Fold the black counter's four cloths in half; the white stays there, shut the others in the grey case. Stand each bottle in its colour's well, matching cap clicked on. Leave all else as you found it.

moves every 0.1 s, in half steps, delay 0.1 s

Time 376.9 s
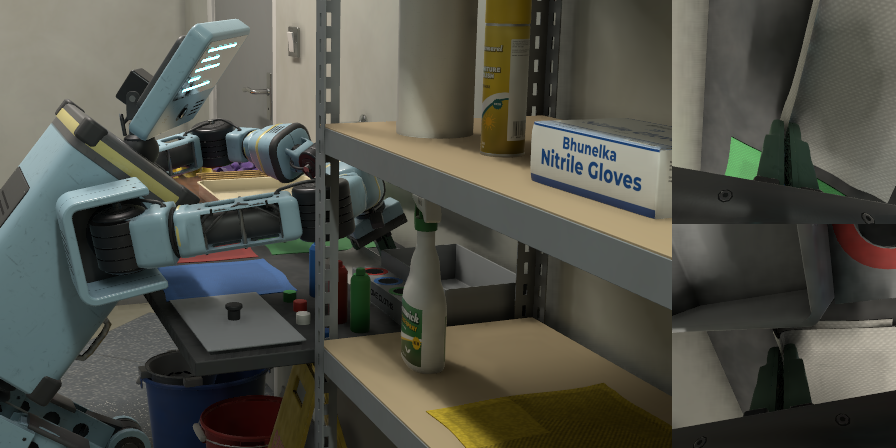C513 R530639760539591515415542467003e495590676 L513639805540591514415542468003e430588845

R500500500500502500510 L500500500500500500510
R500500500500502500506 L500500500500500500506
hold
hold
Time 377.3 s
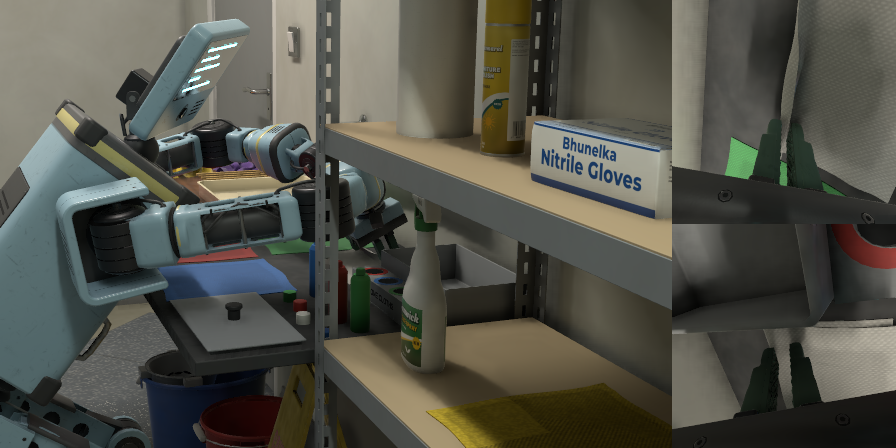C513 R530639760539591515415542468008e495590676 L513639805539591514415542468008e430588845

R500500500500498500509 L500500500500500500509
hold
hold
hold
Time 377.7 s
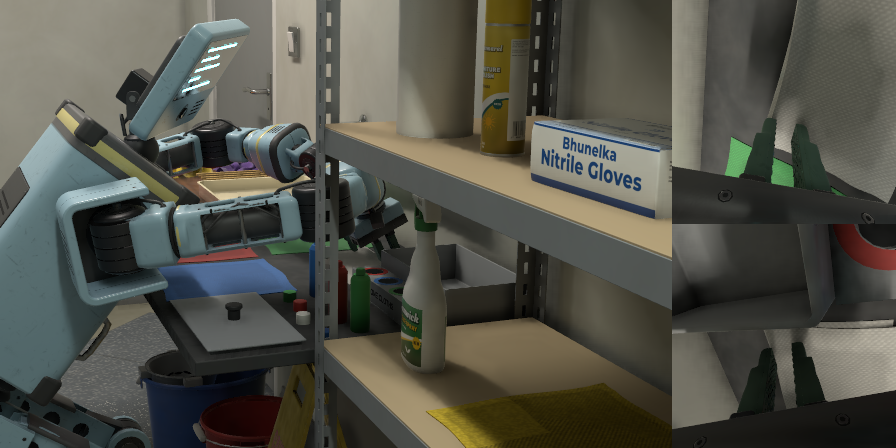C513 R530639760539591515415542468017e495590676 L513639805539591514415542468017e430588845

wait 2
R501500502 L501500502
R504500502 L504500502
R508500504 L507498502
R511498504 L510498503
R512496506 L514498504
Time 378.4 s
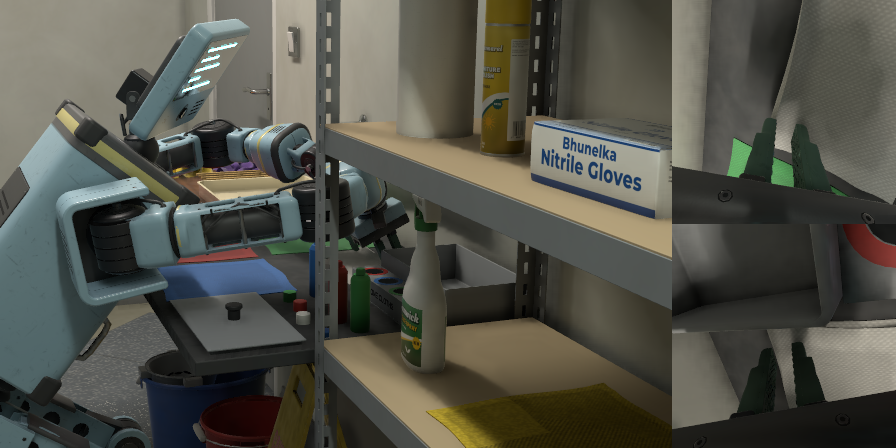C513 R532639761539591515415542468017e495590677 L515639806539591514415542468017e431588844

R512496506 L512496506
R508496504500500500503 L508494504500500500503
R504486502 L504486502
R500476500 L502478499502500499505
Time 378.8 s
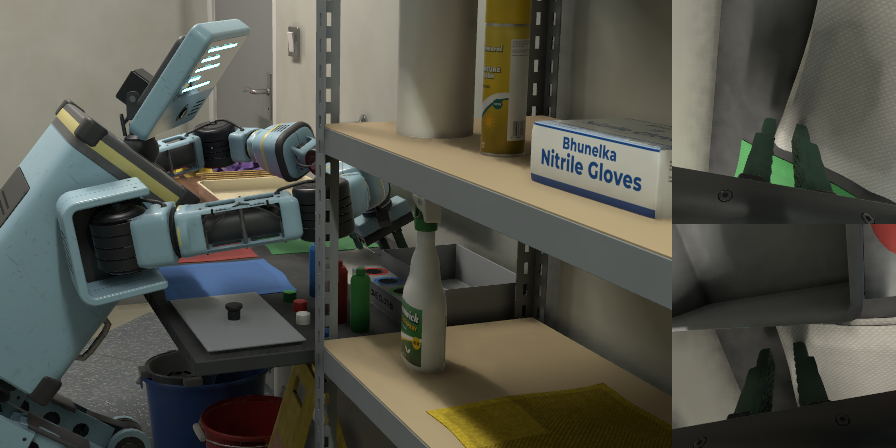C513 R534637762539591515415542468020e495590678 L516637807539591514415542468020e431588844

R499466498 L499466498
R498462497500500500507 L496460498500500500504
R493458498498500504500 L493458498498500504500
R490460497496500508503 L490460497496500511504
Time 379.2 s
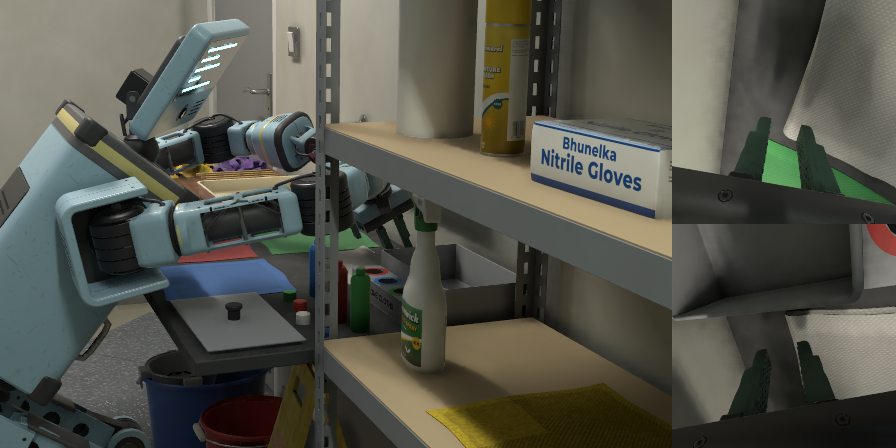C513 R533629761538591515415541467027e494586679 L516629806539591514415542468026e431584843

R484462500496500511500e494474512 L484462500496500514500
R479462499494500512505e493472513 L479462499494500512504e499488496
R473460498494500512500 L475460497496500511500e493478498
R470460498496500514504 L470460498496500514504
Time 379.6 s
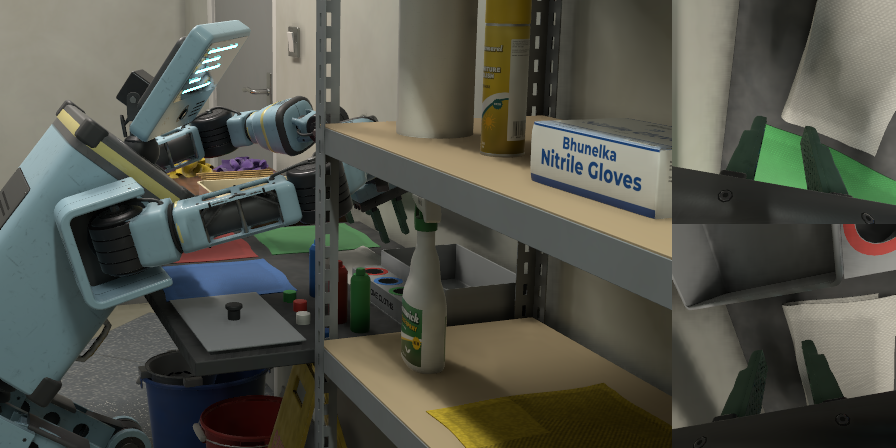C513 R529621761530595511412532466035e493581681 L512621806530595511411532467034e431580842

R466456499497500512500 L465456497496500514500
R460460498494500512504 L460460498494500512504
R456458499494500512500 L459458500496500511500
R453454499494500512504 L455456498496500514504
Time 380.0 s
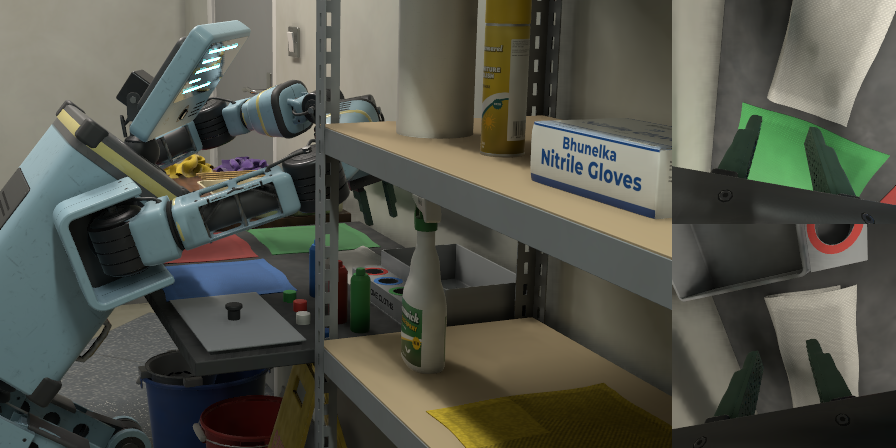C513 R520612761521597508409523465043e491577684 L503612806522597508409523466042e428575842

R450456499494500512500 L451454496496500514500
R449456500496500514500 L449456497494500512500
R464470500 L464470500496500508500
L486488501
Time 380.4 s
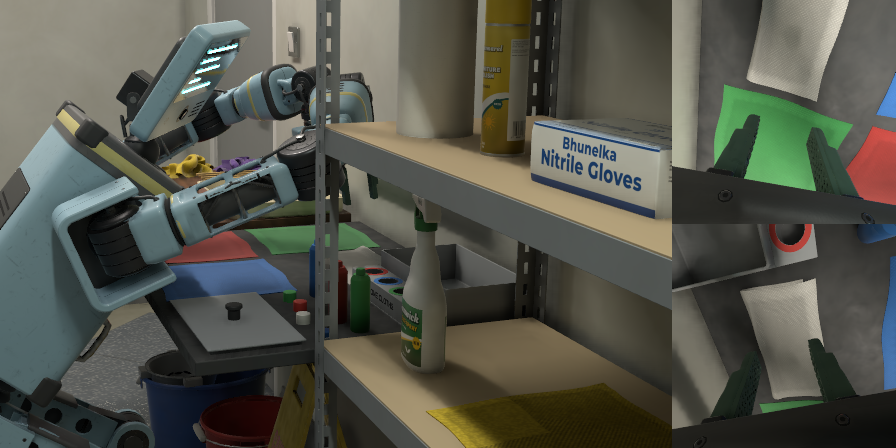C513 R511603761513599505407514465047e489572686 L494603805514599505407514465046e425572844

R499500498
hold
R500500500
B500502500
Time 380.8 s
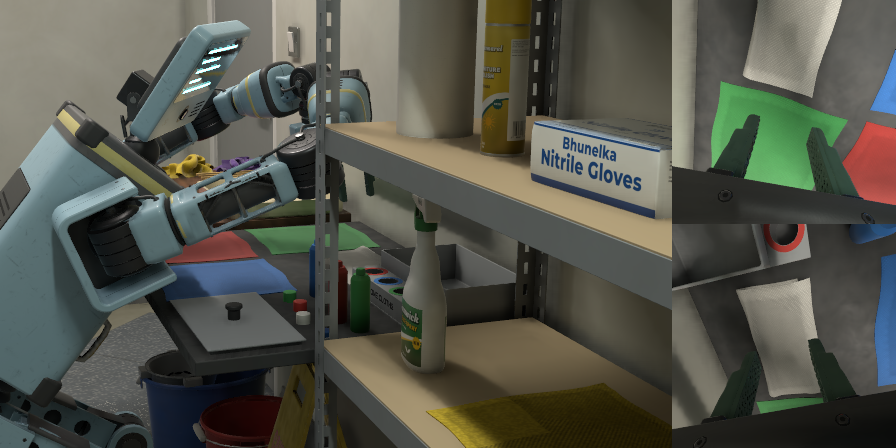C513 R510603760513599505407514465047e489572686 L494603805513599505407514465046e425572844

B500507500
B500514500
B500520500
B501525500
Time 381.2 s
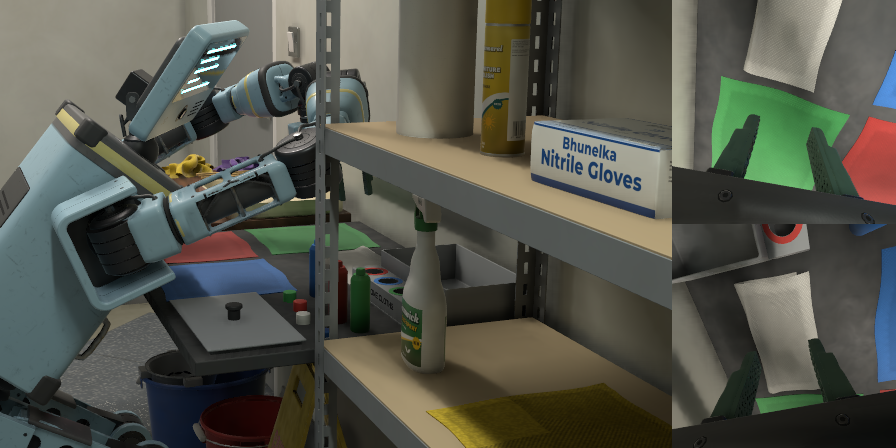C513 R509603765513599505407514465047e487572691 L492603810513599505407514465046e423572849

B501528500
B501532499
B501534499
B501536500
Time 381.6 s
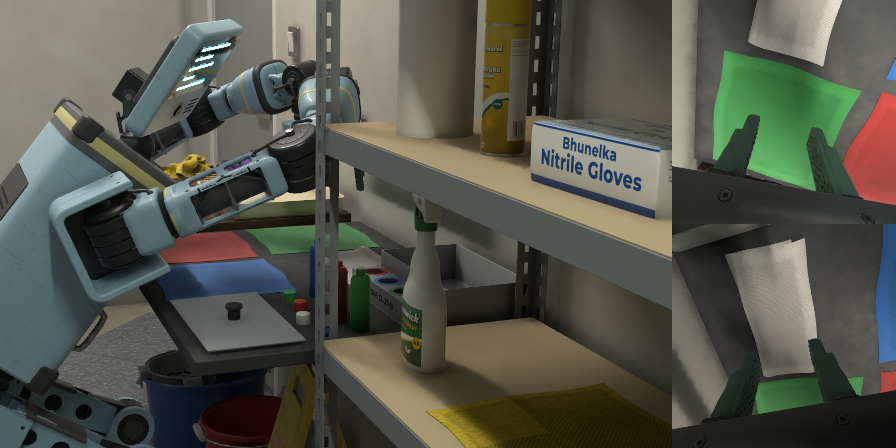C513 R504603778513599505407514465047e483572703 L488603823513599505407514466046e419572861

B501536500
B501534500
B501532500
L500500497 B501529500
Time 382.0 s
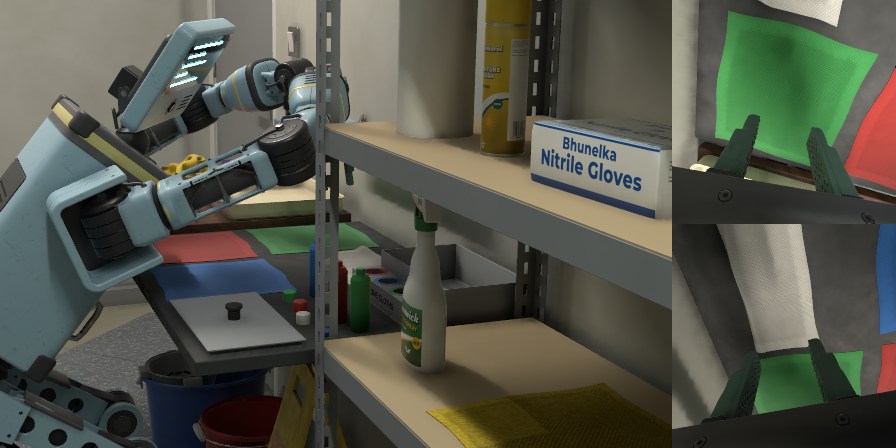C513 R500603792513599505407514465047e478572717 L483603837513599505407514465046e414572875

B500526500
B500521500
B500515500
B501509499
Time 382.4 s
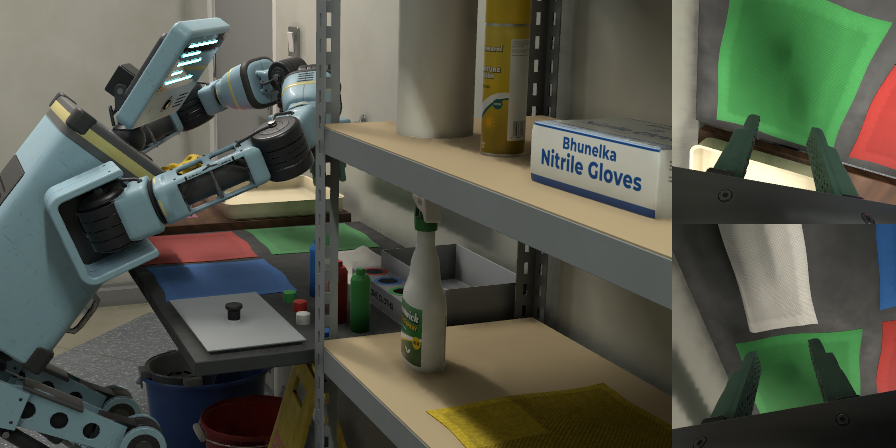C513 R496603801513599505407514465047e475572726 L479603846513599505407514465046e411572884

hold
hold
hold
hold
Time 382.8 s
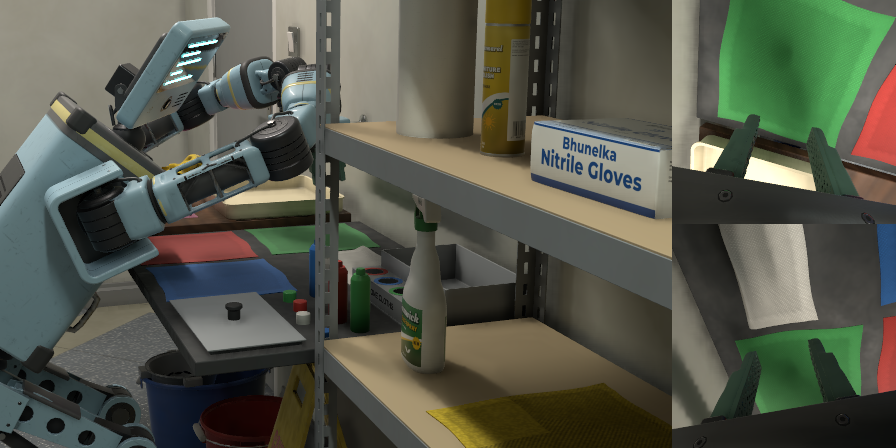C513 R496603801513599505407514465047e475572727 L480603846513599505407514466046e411572885

hold
hold
hold
R497532522500500503500 L497530522500500503500
R493562546498500507500 L498562545498500507500
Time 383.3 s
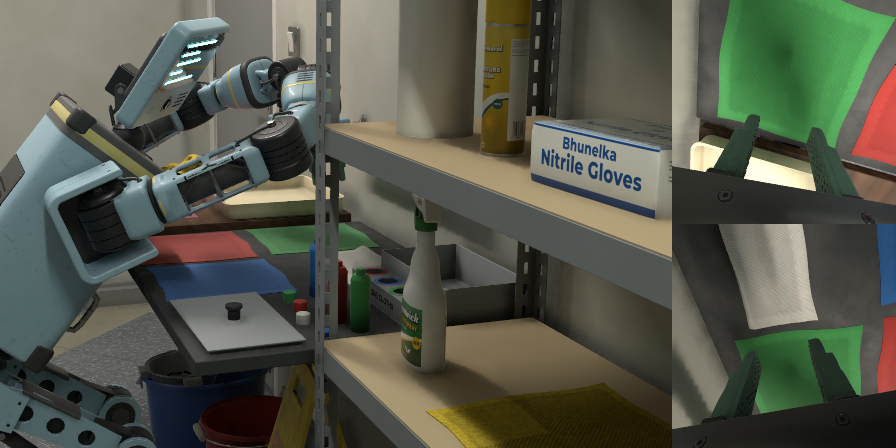C513 R496603801513599505407514465047e475573728 L480603846513599505407514466046e410573886

R492576555496500508500 L498576555496500508500
R493568549498500507497 L496568549497500505497
R492562542498500507500 L494562541498500507500
R493560536497500505500 L496558537498500507500
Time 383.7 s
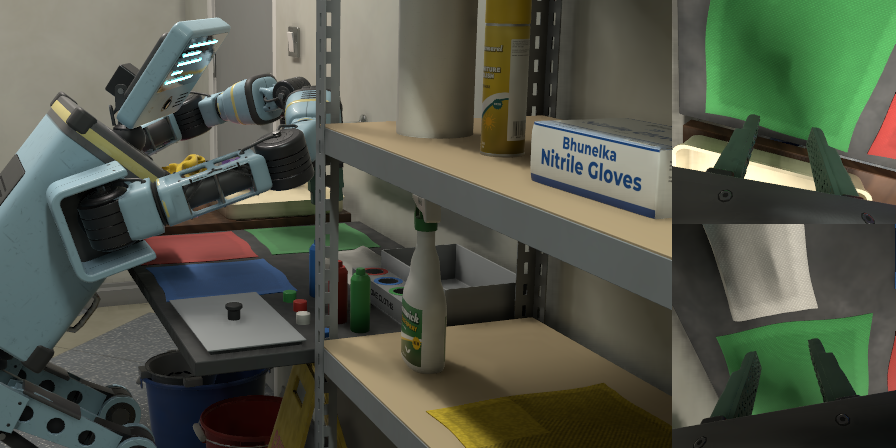C513 R495618812507600503407508465044e475581738 L479618857508600503407508465043e408581893

R497558531497500505500e495524529 L499556531498498507500
R497552525498500507500 L497552525498498507500
R495546517498500507500 L497548515498500507500
R496544511498500507500 L497542510498500507500
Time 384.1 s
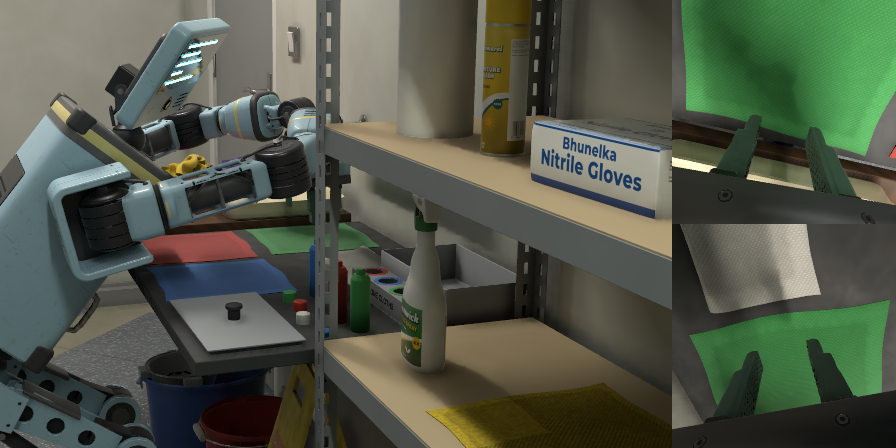C513 R494630818503600501406503465044e475587744 L478630863503600501406503465043e407587895

R498542504 L498540504
R501538502 L501536502
R502532499 L500532500
R500526500 L500526500
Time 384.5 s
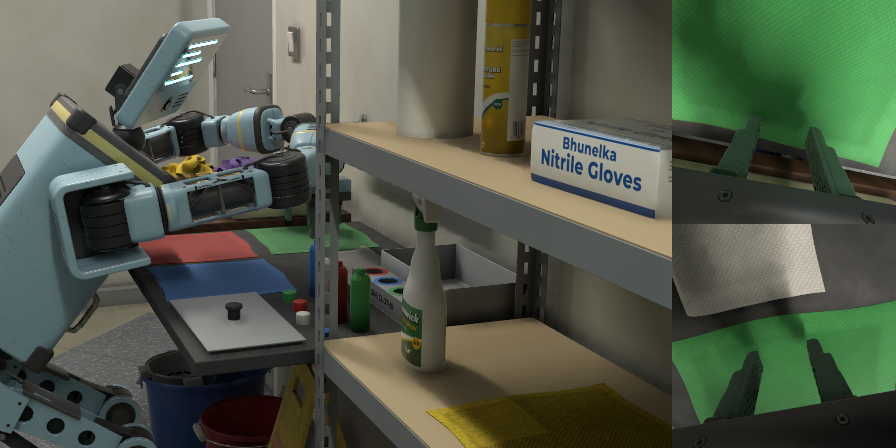C513 R493639819500600500406500465044e475592745 L478638864500600500406500465043e407591896

R500520500 L500522500
R500516500 L500516500
R500510500 L500510500
R500506500 L500506500
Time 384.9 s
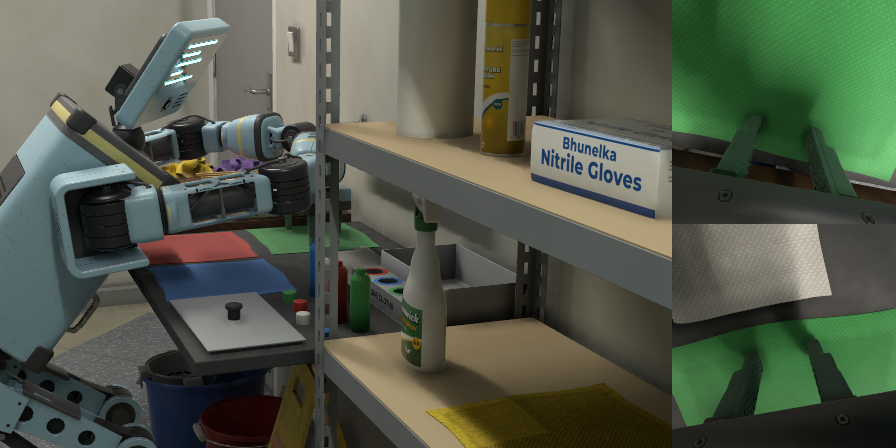C513 R493643819500600500406500465044e476594745 L478643864500600500406500465043e407593896

R500506500500500500497 L500506500
hold
hold
hold
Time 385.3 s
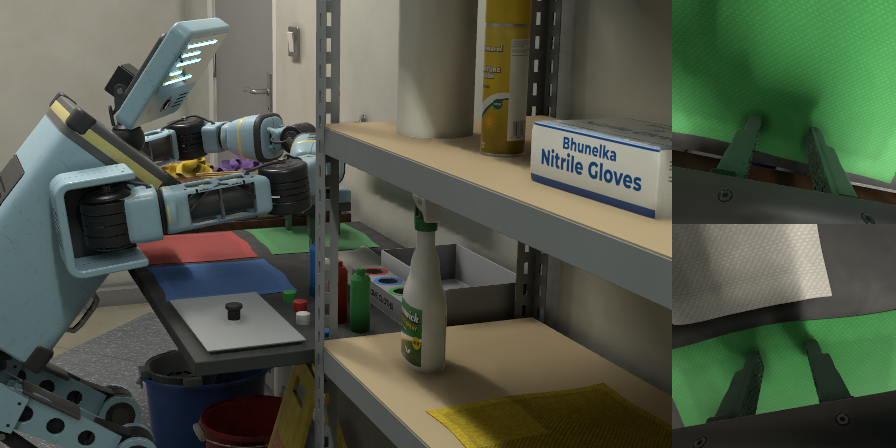C513 R493643819500600500406500465041e476594745 L478643864500600500406500465043e407593896

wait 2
R502504499500500500495 L500506500500500500490
L500506500500500500490
L500506500498500501490
L501506502500500500503
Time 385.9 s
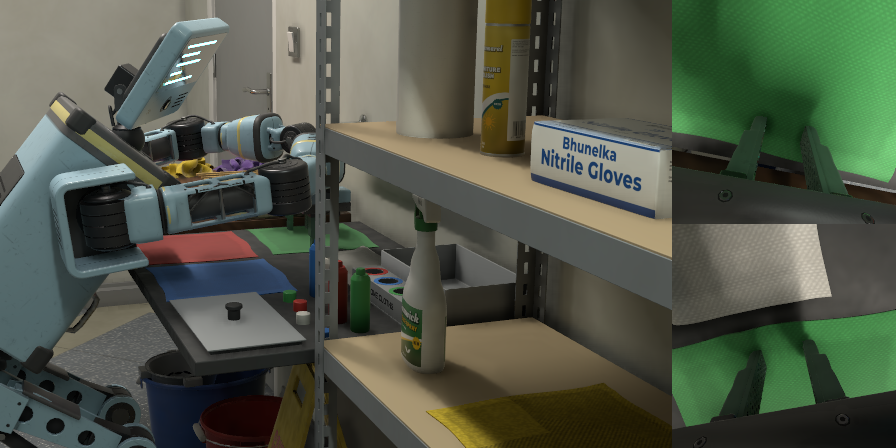C513 R493643819500600500406500465037e476594745 L478643864500600500406500465034e407593896

R501504502500500500493 L501506502500500500497
L500506500
hold
hold
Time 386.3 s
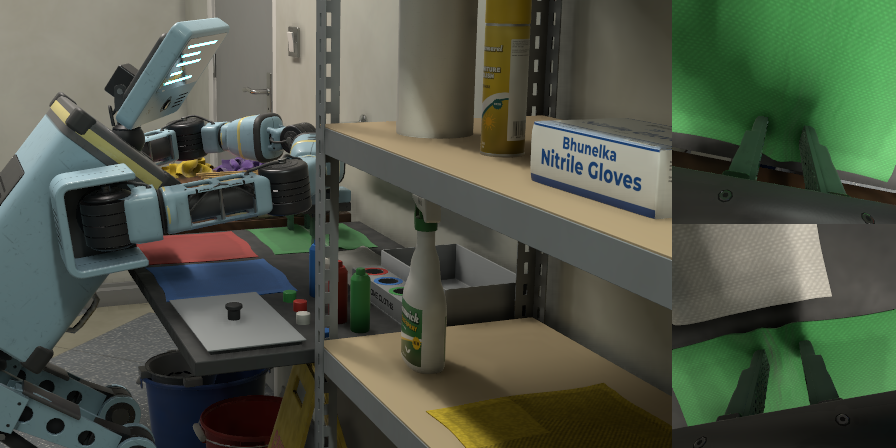C513 R493643819500600500406500465030e476594745 L478643864500600500406500465032e407593896

R501504502500500500495 L501506502501500502493
hold
hold
R502504499500500500493 L500506500500500500494
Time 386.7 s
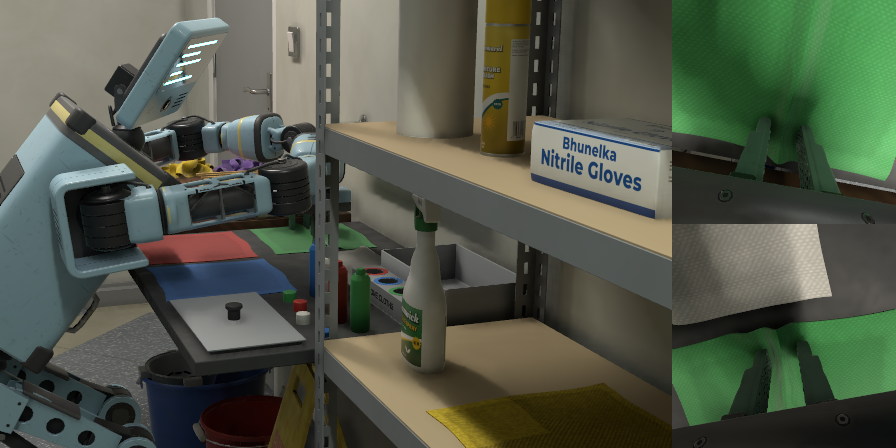C513 R493643819500600500406500465026e476594745 L478643864500600500406500465025e407593896

hold
hold
R501504502500500500495 L501506502500500500494
hold
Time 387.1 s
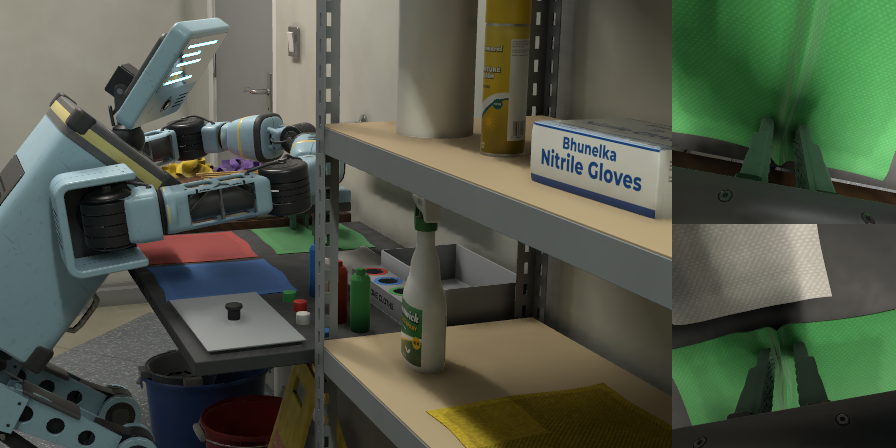C513 R493643819500600500406501465015e476594745 L478643864500600500406500465015e407593896

hold
R500504500500500500495 L500506500500500500495
Le502496499
hold
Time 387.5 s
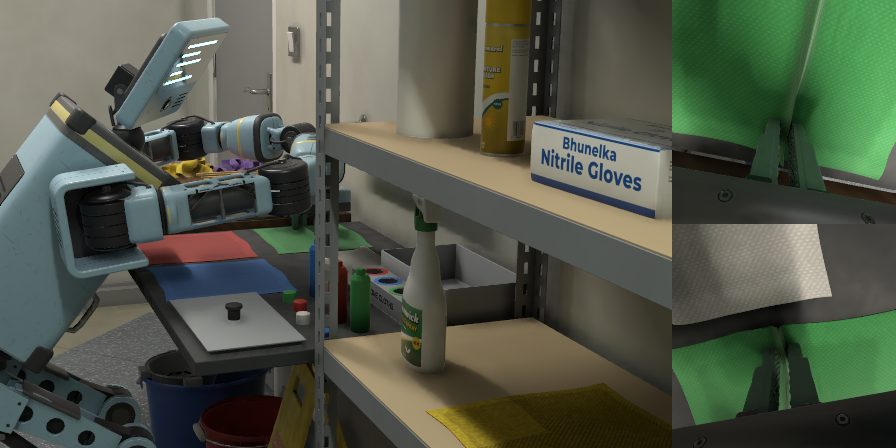C513 R493643819501600500406501465010e476594745 L478643864501600500407500465010e407593896

hold
hold
R503504500498500501496 L501506502500500500497
hold
